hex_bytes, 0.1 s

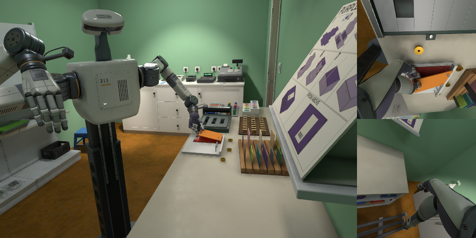R -330 176 596, 0 100 0, 64 0 -77, 96, tips 15 -12 123, 21 106 124, 4 106 125, -13 107 122, -28 104 102. L 124 498 1364, 33 18 -93, 21 -97 -11, 0, tips 15 -41 125, 24 -54 125, 6 -54 125, -10 -42 56, -22 -42 51. Base. Camera 559, -1 29 96, 100 5 0

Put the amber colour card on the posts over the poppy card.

8008008008008008000008008008008008008008008008008008008008008008008007FB8028237FD7DEFFF800800800800800800800800800800800800800800800800800800
